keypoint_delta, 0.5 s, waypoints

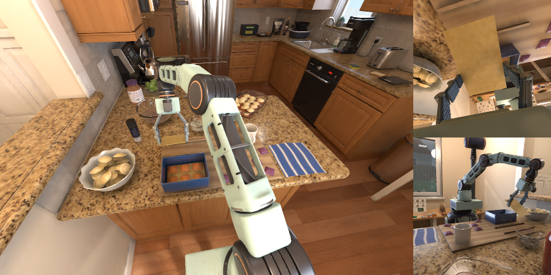R -149 482 497, 8 87 -49, 98 1 18, 107. Base. Camera 1553, 0 68 73, 100 0 0

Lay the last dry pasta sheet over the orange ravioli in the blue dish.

R500491500505500500496500499 B500500500
